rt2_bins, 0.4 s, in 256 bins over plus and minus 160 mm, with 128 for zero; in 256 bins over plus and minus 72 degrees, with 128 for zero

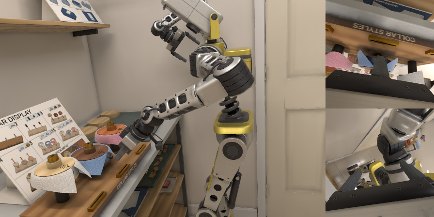R 175 -161 393, -72 -24 -64, -69 19 70, 110. L 328 455 87, 71 3 -71, -4 100 0, 0. Base. Camera -125 1179 467, 33 -91 -26, -94 -31 -11

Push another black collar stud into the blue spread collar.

0 128 128 128 128 128 128 0 133 128 128 128 128 128 255 128 128 128
